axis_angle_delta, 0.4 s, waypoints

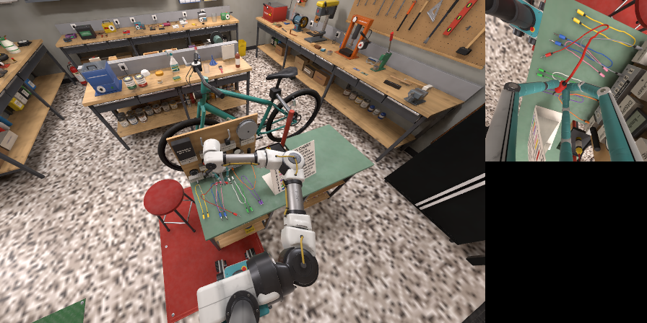R 512 -60 304, -5 -9 -99, 100 -3 -5, 6, tips 0 -21 198, 3 2 199, -4 2 199. Base. Camera 13 -28 1165, 57 -17 -80, -30 -95 -1

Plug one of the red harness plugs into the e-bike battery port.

position: 4.5 8.7 2.0; rotation: -0.01 -0.30 0.95 49.1; gripper: 3.6; thumb: 0.0 2.5 -0.8; index: -3.3 -2.0 -2.0; middle: 3.4 -1.9 -2.0
base: 0.0 0.0 0.0
